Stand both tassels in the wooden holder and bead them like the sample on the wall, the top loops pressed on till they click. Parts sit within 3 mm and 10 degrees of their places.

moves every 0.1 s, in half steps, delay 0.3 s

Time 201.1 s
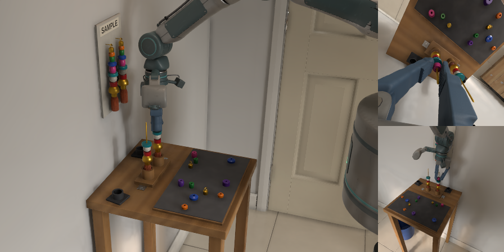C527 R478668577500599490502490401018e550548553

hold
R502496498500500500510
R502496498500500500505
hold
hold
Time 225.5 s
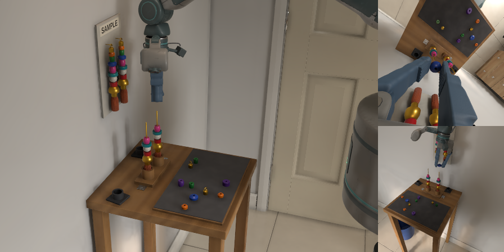C527 R479643576500599486502486401023e556533552

hold
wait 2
R502510498
R502522496
R502526498
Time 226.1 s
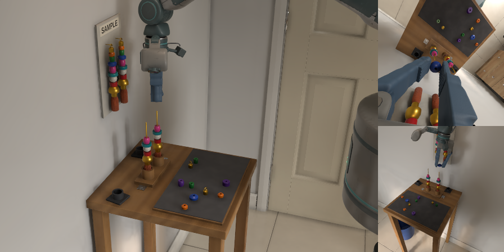C527 R479643577500599486502486401023e556533552

R502522498
R502522500
R502520500
R502518500
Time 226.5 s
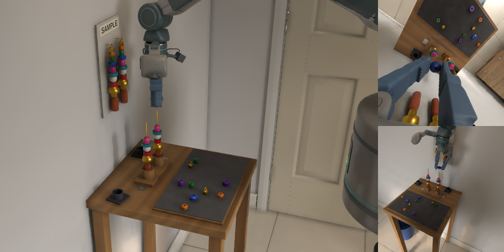C527 R479648576501599486502486401023e555536552

R504520500
R504528500
R502536500
R502540500
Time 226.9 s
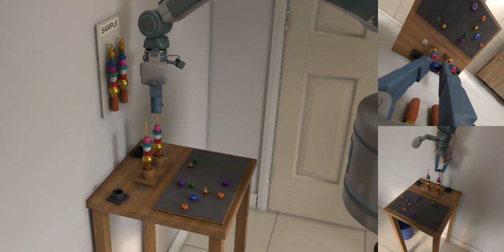C527 R478652576500599486502486401023e554539553

R504538498
R502524498
R502512500
hold
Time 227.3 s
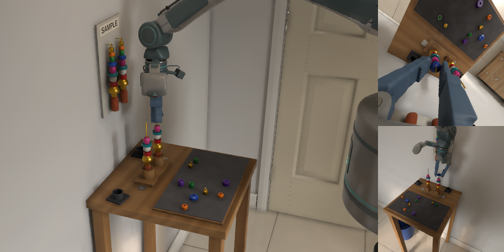C527 R478662576501599486502486401023e552545554

R504498500
hold
hold
R502498500500500500510
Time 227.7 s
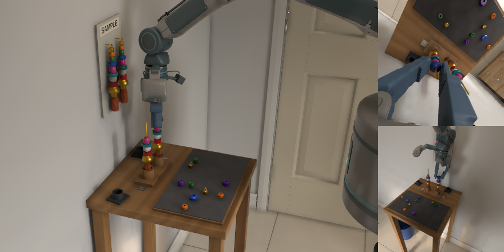C527 R478664576500599486502486401023e551546554

R502498500500500500505
hold
hold
R504496498
R508496496
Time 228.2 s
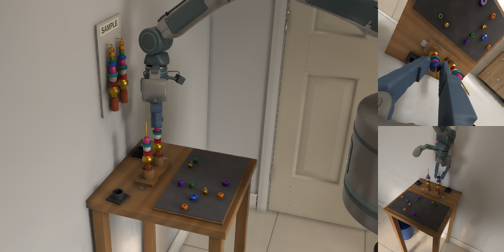C527 R478664576500599486502486401030e551546554

R516494497
R532492498
R548492496
R563500481
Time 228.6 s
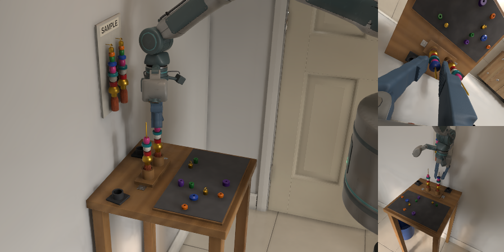C527 R479664576500599486502486401028e552544554

R568512459
R561522439
R548528428
R538532424
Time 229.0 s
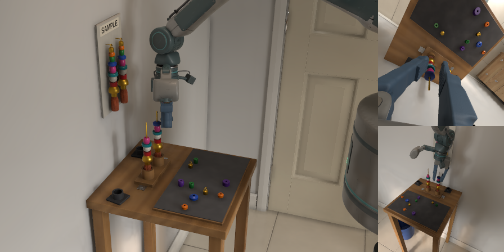C527 R490664573500599486502486401029e556535553

R534534422
R530536421
R528538423
R526542423
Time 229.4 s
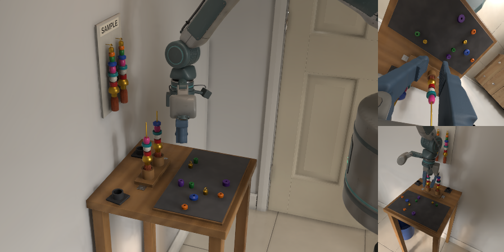C527 R499670558500599486502486401028e555531545

R524544425
R519546435
R515542449
R512534467
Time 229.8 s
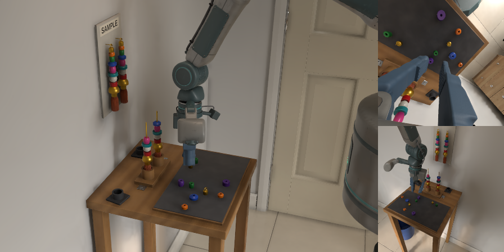C527 R504679541500599486502486401028e551534537

R509528480
R505518490
R502512496
R502504498
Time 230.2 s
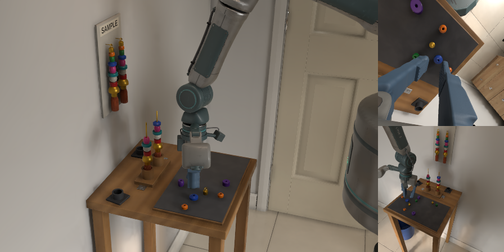C527 R507688531501599486502486401028e548539532

R502500500
hold
hold
hold
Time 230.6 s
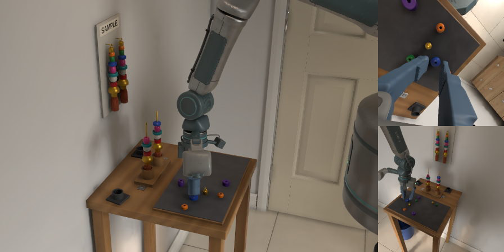C527 R507691530501599486502486401028e547541532

R504508498
R504518496
R504524496
R502522498
R502518500
R502514500
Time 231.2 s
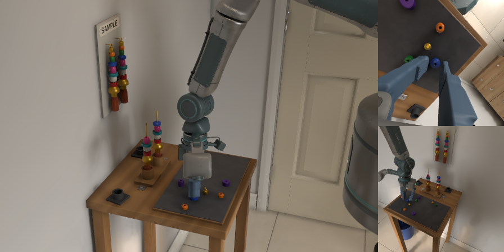C527 R507693530501599486502486401028e546542532

R502508500
hold
R502502500500500500490
hold
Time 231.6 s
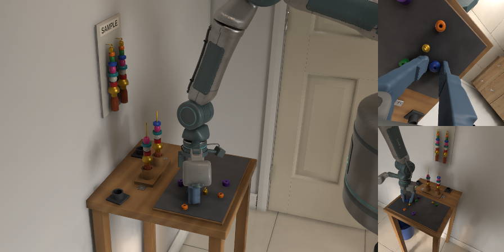C527 R507698530501599486502486401028e545547532

hold
hold
R502496500
R502488500500500502494
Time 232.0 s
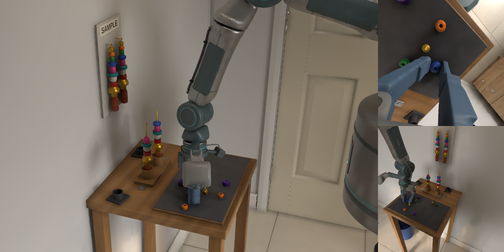C527 R507698530501599486502486401024e545547532

R502472500
R504454500
R498436506
R487420513
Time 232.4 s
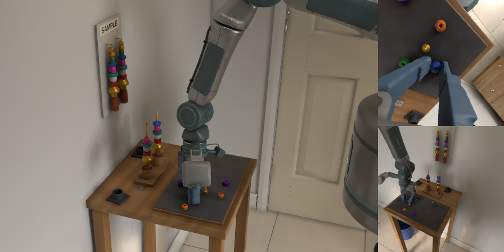C527 R507697530500599486502486401023e545544532

R475410523
R462408532
R454412538
R452416542
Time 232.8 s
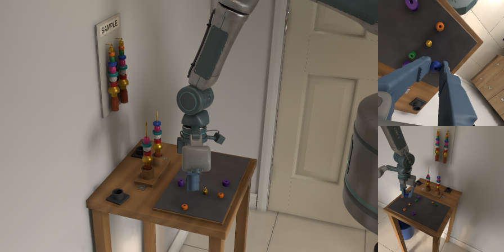C527 R506685531500599486502486401023e549536532

R450420543
R446420543
R444424545
R441428547
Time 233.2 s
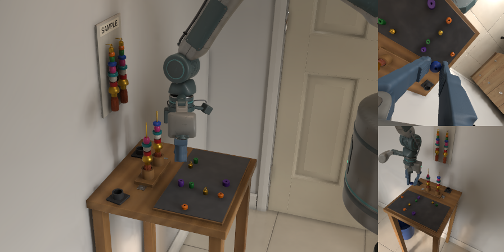C527 R496667538500599486502486401023e554527535

R445438547
R452450542
R462464532
R473476525
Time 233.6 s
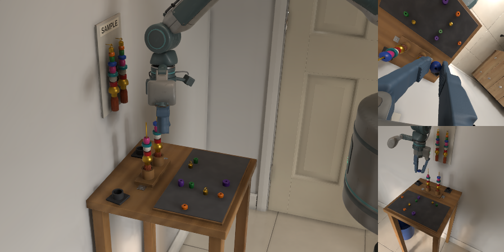C527 R482649549500599486502486401023e555527539

R481486517
R489492511
R494494506
R498496504
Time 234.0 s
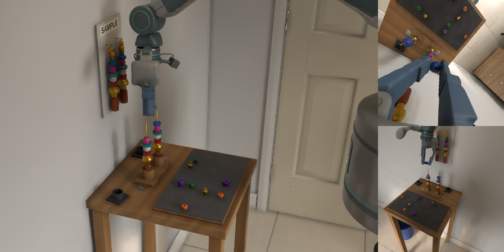C527 R474643555500599486502486401023e554531541

hold
hold
hold
hold
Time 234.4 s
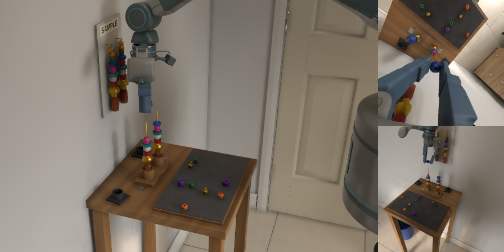C527 R472642557500599486502486401023e553533542

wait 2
R504512502
R504524502
R504528502
R504522500
R504522500
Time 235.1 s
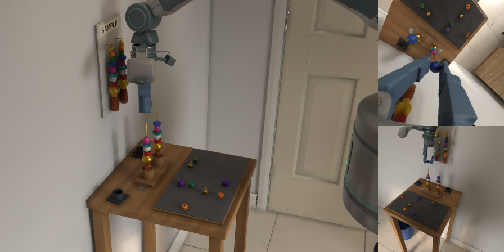C527 R472645557500599486502486401023e552534542

R504522500
R502520500
R504518500
R504526500
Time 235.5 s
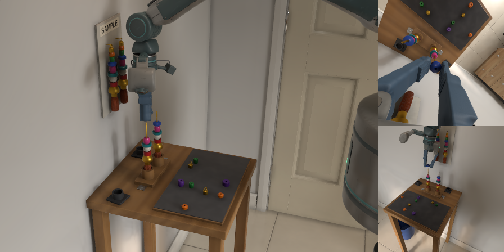C527 R472650557500599486502486401023e551536543

R504536500
R502540500
R502536500
R504526500
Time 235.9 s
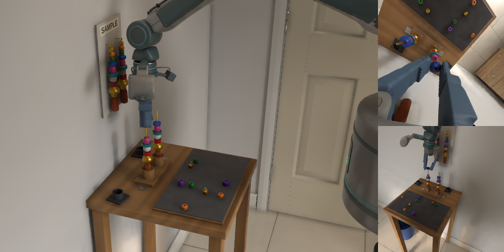C527 R472655557500599486502486401023e550540543

R504512502
R504502502
hold
hold
